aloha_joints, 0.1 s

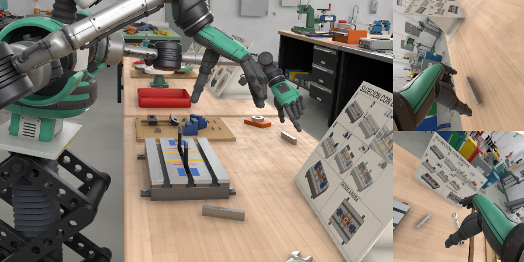R joints 116 90 -77 112 -93 83 -158, 467 -401 258, 0 1 -100, 100 0 0, 96, tips 15 -12 123, 21 106 124, 4 106 125, -13 107 122, -28 104 102. L joints 88 33 -71 46 102 -59 -76, 727 234 48, 34 10 -94, -29 96 0, 70, tips 15 12 123, 15 -104 124, 7 -44 74, -10 -40 66, -21 -39 60. Torso joints 202. Base. Camera 403 -1261 437, 1 96 -27, 100 0 4
[1.529, 0.572, -1.240, 0.802, 1.779, -1.027, -1.334, 0.73, 0.015, 0.012, 0.123, 0.015, -0.104, 0.124, 0.007, -0.044, 0.074, -0.010, -0.040, 0.066, -0.021, -0.039, 0.060, 2.026, 1.563, -1.339, 1.948, -1.615, 1.446, -2.753, 1.00, 0.015, -0.012, 0.123, 0.021, 0.106, 0.124, 0.004, 0.106, 0.125, -0.013, 0.107, 0.122, -0.028, 0.104, 0.102, 0.202, 0.000, 0.000, 0.000]

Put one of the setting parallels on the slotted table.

[1.503, 0.576, -1.237, 0.808, 1.777, -1.015, -1.341, 0.73, 0.015, 0.012, 0.124, 0.015, -0.104, 0.125, 0.007, -0.044, 0.074, -0.010, -0.040, 0.066, -0.021, -0.039, 0.060, 2.027, 1.563, -1.339, 1.948, -1.615, 1.446, -2.753, 1.00, 0.015, -0.012, 0.123, 0.021, 0.106, 0.124, 0.004, 0.106, 0.125, -0.013, 0.107, 0.122, -0.028, 0.104, 0.102, 0.202, 0.000, 0.000, 0.000]
